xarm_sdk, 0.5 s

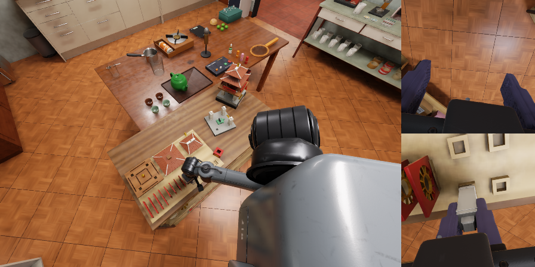R 254 -275 883, 0 1 -100, -64 -76 0, 23. L 320 480 1028, 0 0 -100, 0 -100 0, 94. Base. Head -80 60. Camera 172 -65 1772, 9 -49 -87, -98 -18 0
right.set_servo_cartesian([253.8, -275.2, 882.5, -179.9, 0.4, -40.2])
right.set_gripper_position(207)
left.set_servo_cartesian([320.5, 479.9, 1027.9, -180.0, 0.0, 0.0])
left.set_gripper_position(850)
base.move(0.0, 0.0, 0.0)
head.move(-79.6, 60.1)

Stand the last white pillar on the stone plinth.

right.set_servo_cartesian([255.3, -287.6, 910.6, -180.4, -1.1, -40.6])
right.set_gripper_position(0)
base.move(-0.1, -0.1, 0.0)
head.move(-79.5, 60.1)
